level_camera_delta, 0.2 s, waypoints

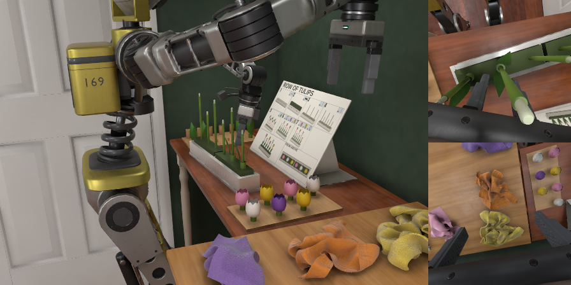R 265 154 837, -8 100 -3, -29 0 96, 110. L 64 403 1275, -24 97 3, 12 0 99, 34. Base. Camera 546, -1 31 95, 100 4 0

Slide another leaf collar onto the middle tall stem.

R500500500 L500459500 B500500500
